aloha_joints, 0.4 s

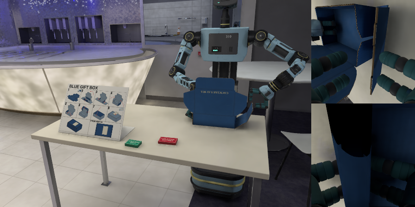R joints 27 19 -49 83 31 -89 -49, 441 -114 -3, 1 -2 -100, -2 100 -2, 4, tips 19 -11 109, 19 10 108, -19 10 109, -19 -10 109. L joints 22 60 -37 96 105 -67 -77, 435 213 135, 1 -71 -71, -2 71 -71, 37, tips 19 27 111, 19 -26 111, -19 -26 111, -19 27 111. Torso joints 768. Base. Camera 1901 187 612, -88 -35 -32, -35 94 -4
[0.389, 1.045, -0.650, 1.680, 1.835, -1.177, -1.344, 0.33, 0.019, 0.027, 0.111, 0.019, -0.026, 0.111, -0.019, -0.026, 0.111, -0.019, 0.027, 0.111, 0.464, 0.326, -0.852, 1.455, 0.536, -1.558, -0.856, 0.04, 0.019, -0.011, 0.109, 0.019, 0.010, 0.108, -0.019, 0.010, 0.109, -0.019, -0.010, 0.109, 0.768, 0.000, 0.000, 0.000]

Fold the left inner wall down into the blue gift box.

[0.380, 1.078, -0.645, 1.610, 1.913, -1.198, -1.447, 0.33, 0.019, 0.026, 0.110, 0.019, -0.026, 0.111, -0.019, -0.026, 0.111, -0.019, 0.026, 0.110, 0.461, 0.317, -0.859, 1.418, 0.531, -1.532, -0.864, 0.00, 0.019, -0.007, 0.106, 0.019, 0.005, 0.105, -0.019, 0.004, 0.104, -0.019, -0.004, 0.104, 0.767, 0.000, 0.000, 0.000]
